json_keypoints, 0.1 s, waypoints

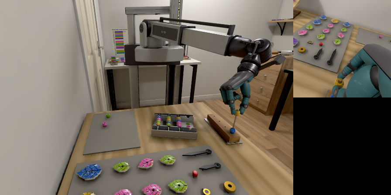R 787 272 121, 43 6 -90, 13 -99 0, 0, tips 15 34 122, 16 62 122, 7 33 70, -8 29 65, -17 31 57. Camera 1247 -14 372, -92 -3 -40, -2 100 -2
{"arm": {"points": [735.5, 265.2, 229.1, 785.4, 282.0, 120.8, 788.1, 262.2, 120.8], "thumb": [15.1, 34.2, 121.6], "index": [16.2, 61.5, 122.1], "middle": [6.8, 32.8, 70.2], "ring": [-7.6, 28.8, 64.6], "little": [-16.9, 30.9, 56.9]}}

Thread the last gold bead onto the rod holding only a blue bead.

{"arm": {"points": [735.7, 264.5, 200.8, 785.5, 281.4, 92.4, 788.2, 261.6, 92.4], "thumb": [15.9, 44.2, 118.1], "index": [17.7, 50.8, 119.3], "middle": [6.8, 32.9, 70.2], "ring": [-7.8, 29.1, 63.5], "little": [-16.4, 30.2, 58.0]}}
